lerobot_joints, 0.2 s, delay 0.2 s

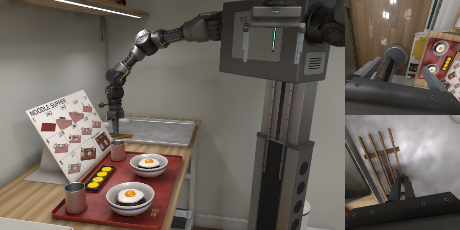R joints 68 67 -121 65 -39 11 -40, 379 -664 829, 0 0 -100, -70 -71 0, 11. L joints 138 39 -107 139 -70 35 -128, 360 236 1273, 0 0 -100, 66 -75 0, 110. Torso joints 879. Base. Camera 979 696 1324, -56 -79 -26, -82 57 2
{"right_j1.pos": 68.0, "right_j2.pos": 66.7, "right_j3.pos": -121.2, "right_j4.pos": 64.6, "right_j5.pos": -38.9, "right_j6.pos": 11.5, "right_j7.pos": -39.6, "right_grip.pos": 10, "left_j1.pos": 137.9, "left_j2.pos": 38.6, "left_j3.pos": -107.1, "left_j4.pos": 138.7, "left_j5.pos": -70.4, "left_j6.pos": 34.6, "left_j7.pos": -128.1, "left_grip.pos": 100, "t1.pos": 879.4, "forward.pos": 0.0, "left.pos": 0.0, "turn_left.pos": 0.0}

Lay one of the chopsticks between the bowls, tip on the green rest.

{"right_j1.pos": 67.6, "right_j2.pos": 66.5, "right_j3.pos": -121.1, "right_j4.pos": 64.2, "right_j5.pos": -38.6, "right_j6.pos": 11.6, "right_j7.pos": -39.5, "right_grip.pos": 6, "left_j1.pos": 138.0, "left_j2.pos": 38.6, "left_j3.pos": -107.1, "left_j4.pos": 138.7, "left_j5.pos": -70.4, "left_j6.pos": 34.6, "left_j7.pos": -128.0, "left_grip.pos": 100, "t1.pos": 879.4, "forward.pos": 0.0, "left.pos": -0.1, "turn_left.pos": 0.0}
